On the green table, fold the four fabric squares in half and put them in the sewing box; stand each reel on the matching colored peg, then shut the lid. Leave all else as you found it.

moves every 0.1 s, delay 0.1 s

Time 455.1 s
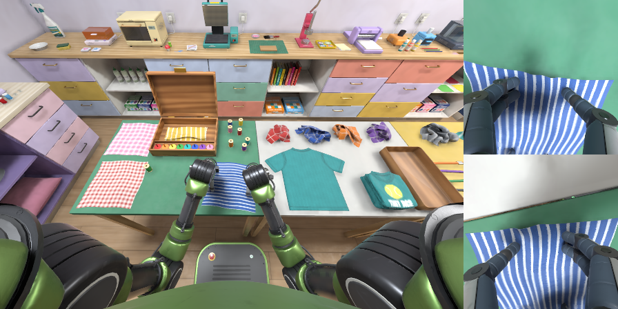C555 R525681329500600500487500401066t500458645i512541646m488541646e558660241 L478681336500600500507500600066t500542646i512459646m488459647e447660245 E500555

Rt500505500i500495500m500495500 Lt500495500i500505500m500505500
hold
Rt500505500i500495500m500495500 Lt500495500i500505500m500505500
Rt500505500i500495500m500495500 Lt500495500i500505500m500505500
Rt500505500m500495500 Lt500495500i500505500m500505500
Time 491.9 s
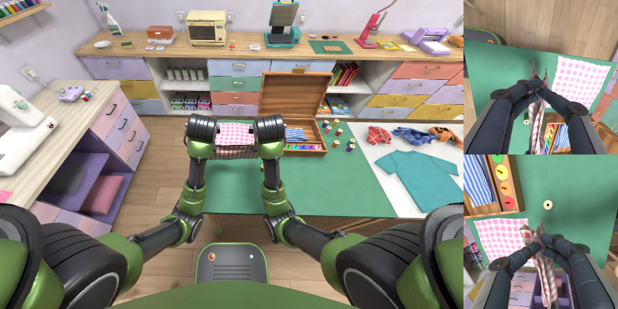C555 R530637354501599514494514401000t500493644i512507646m488508646e549652278 L482637355501599514498486599000t500503645i512492646m488493647e465652280 E500555

B499457500
B499448500
B500442500
L500499499 B500438500
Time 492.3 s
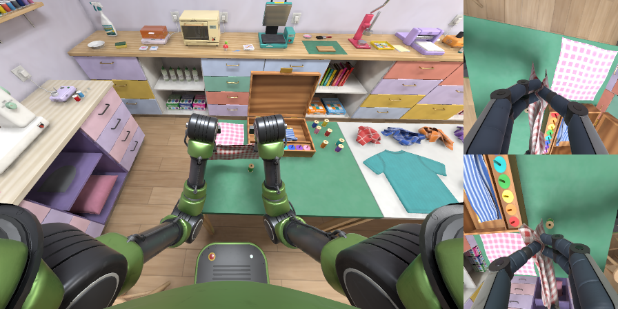C555 R530637354500599514494514401000t500493644i512507646m488508646e549652278 L482637355500599514498486599000t500503645i512492646m488493647e465652280 E500555

B499437500
B499437500
B499439500
B499444500
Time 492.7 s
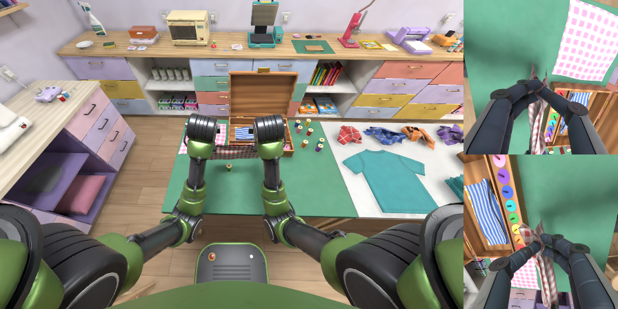C555 R530637354500599514494514401000t500493644i512507646m488508646e548652278 L482637355500599514498486599000t500503645i512492646m488493647e465652280 E500555

B499450500
B500459499
B500469500
B500480500
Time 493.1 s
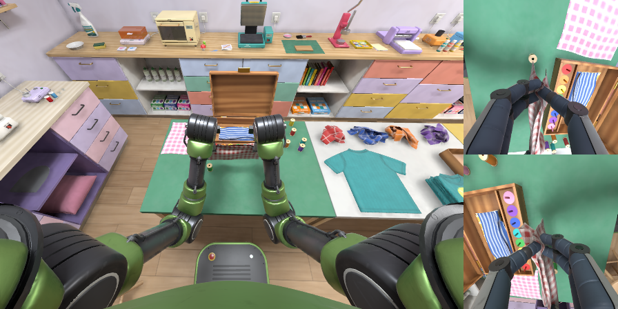C555 R529637354500599514494514401000t500493644i512507646m488508646e545652279 L481637355500599514498486599000t500503645i512492646m488493647e461652280 E500555

hold
hold
hold
hold
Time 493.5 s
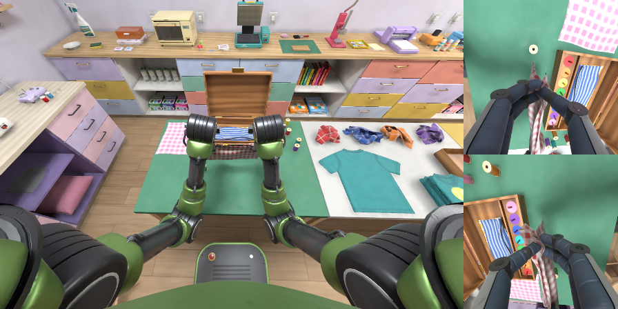C555 R529637354500599514494514401000t500493644i512507646m488508646e545652278 L481637355500599514498486599000t500503645i512492646m488493647e461652280 E500555

hold
hold
hold
hold
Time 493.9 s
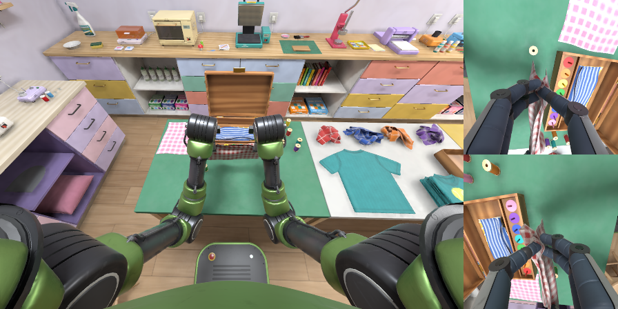C555 R530637354500599514494514401000t500493644i512507646m488508646e545652278 L482637355500599514498486599000t500503645i512492646m488493647e461652280 E500555

hold
R499499501 L499499501
R500499503 L500499503
R501499508 L501499508
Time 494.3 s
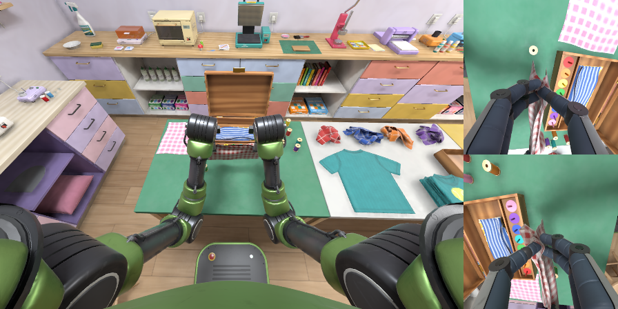C555 R530637354500599514494514401000t500493644i512507646m488508646e545652279 L482637355500599514498486599000t500503645i512492646m488493647e462651280 E500555

R501500512 L501500512
R501500518 L500500518501500500500
R501499522501501500500 L500499522
R501499527 L501499526
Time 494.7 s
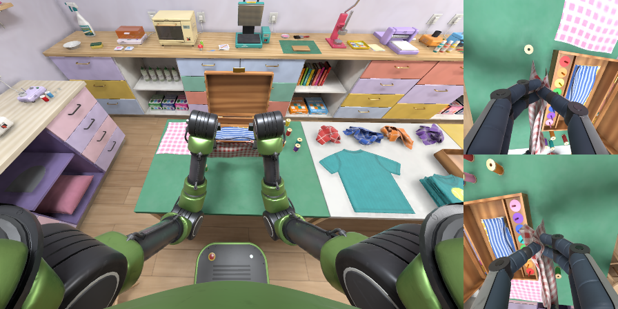C555 R530637360500599514494514401000t500493644i512507646m488508646e545650283 L482637361500599514498486599000t500503645i512492646m488493647e462650284 E500555

R501500529 L501499530501500500500
R501499532502500500500 L501500532
R501499533 L501499533
R501499533 L501499533502500500500
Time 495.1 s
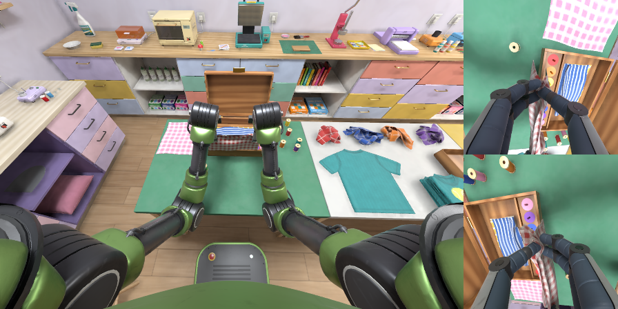C555 R530637371500599515493515401000t500493644i512507646m488508646e544647289 L482637372500599515498485599000t500503645i512492646m488493647e463646290 E500555

R501499533501501500500 L501499533
R501499532 L501499532
R501499532502501500500 L501499532
R501499532 L501499532501501500500
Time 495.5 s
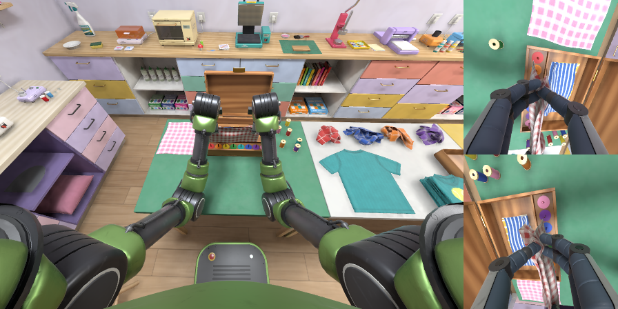C555 R531637382501599515492515401000t500493644i512507646m488508646e544644294 L483637383500599516498484599000t500503645i512492646m488493647e464643295 E500555

R501500532 L501500532502501500500
R501502531 L501502531
R501504531502500501500 L501504530
R501507530 L501507530502500500500
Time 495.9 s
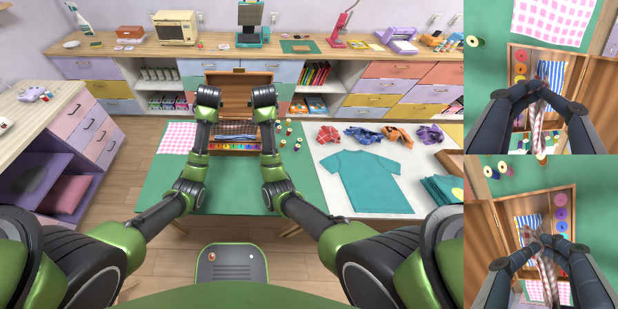C555 R531638395501599516492516402000t500493644i512507646m488508646e544638302 L484638396500599517499483599000t500503645i512492646m488493647e464636303 E500555

R501509529502500500500 L501509530
R500511529502500500500 L500512529502500500500
R500513528502501500500 L500512528502500500500
R500514529503501500500 L500514528502500500500
